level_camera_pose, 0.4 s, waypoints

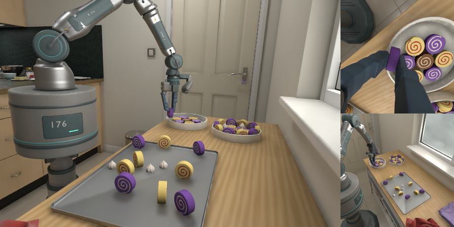R 17 250 1136, 0 100 0, 95 0 31, 19. Base. Camera 335, 1 23 97, 100 -3 0
R504563534500600500595500531019 B500500500

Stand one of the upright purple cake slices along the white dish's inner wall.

R505570534500600500595500531019
